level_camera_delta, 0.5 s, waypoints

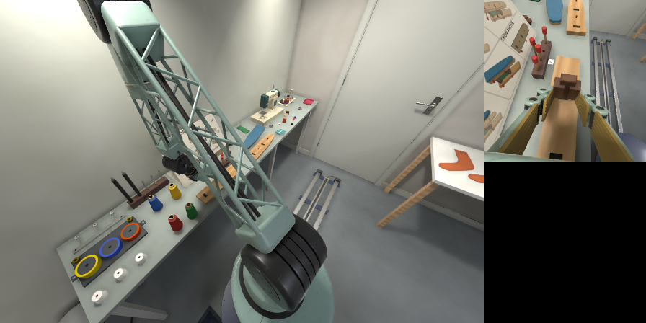R -147 758 647, 37 80 47, 79 0 -61, 50. Base. Camera 850, 0 70 71, 100 0 0

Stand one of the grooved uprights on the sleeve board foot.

R500504501499500501490
